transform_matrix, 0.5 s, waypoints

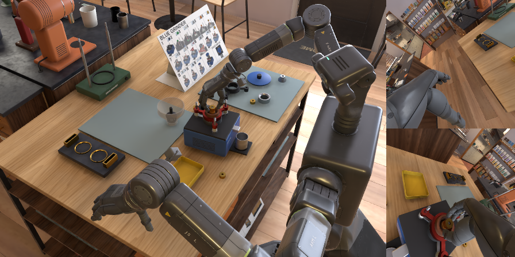R 491 -213 182, 0 0 -100, 81 58 0, 29, tips 15 24 124, 24 69 125, 6 68 125, -10 41 65, -22 40 58. L 398 487 409, 0 0 -100, -100 0 0, 96, tips 15 12 123, 21 -106 124, 4 -106 125, -13 -107 122, -28 -104 102. Base. Camera 27 858 1142, 34 -65 -68, -90 -44 -2
right matrix: -0.582 0.813 0.001 0.491 0.813 0.582 0.001 -0.213 0.000 0.001 -1.000 0.182; gripper: 0.029; thumb: 0.015 0.024 0.124; index: 0.024 0.069 0.125; middle: 0.006 0.068 0.125; ring: -0.010 0.041 0.065; little: -0.022 0.040 0.058
left matrix: -0.001 -1.000 0.002 0.398 -1.000 0.001 0.001 0.487 -0.001 -0.002 -1.000 0.409; gripper: 0.096; thumb: 0.015 0.012 0.123; index: 0.021 -0.106 0.124; middle: 0.004 -0.106 0.125; ring: -0.013 -0.107 0.122; little: -0.028 -0.104 0.102
base: 0.000 0.000 0.000

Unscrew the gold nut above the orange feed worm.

right matrix: 0.103 0.995 -0.002 0.492 0.995 -0.103 -0.005 -0.213 -0.006 -0.002 -1.000 0.181; index: 0.024 0.068 0.125; middle: 0.006 0.067 0.125; ring: -0.010 0.040 0.066; little: -0.021 0.040 0.059
left matrix: 0.000 -1.000 -0.001 0.398 -1.000 0.000 -0.001 0.487 0.001 0.001 -1.000 0.409
